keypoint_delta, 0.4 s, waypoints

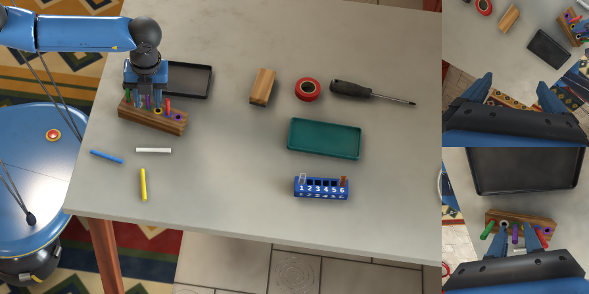R -119 1362 1045, -1 100 0, 100 1 0, 34. L 52 1153 1267, 2 100 -1, -96 1 -28, 94. Camera 1424, 3 83 56, 100 -4 0

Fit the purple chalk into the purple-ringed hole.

R500509500527500500473500500 L500500500
